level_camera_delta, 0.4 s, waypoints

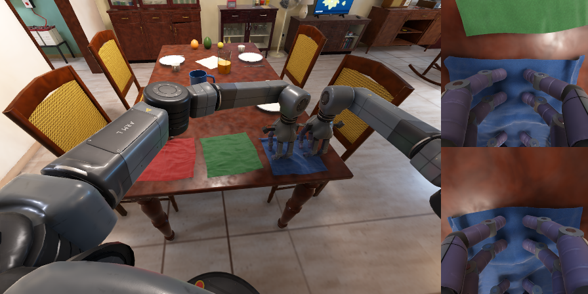R 401 587 549, 0 100 1, 10 1 -99, 26, tips 22 -23 176, 22 23 176, -22 23 175, -22 -22 176. L 254 587 534, 0 100 0, -10 0 99, 26, tips 22 23 176, 22 -22 176, -22 -22 176, -22 22 176. Camera 1375, 0 72 69, 100 0 0

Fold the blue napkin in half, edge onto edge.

R500503500500500500491t500505499i500496500m500496500r500504500 L500503500500500500493t500496500i500504500m500504500r500495500
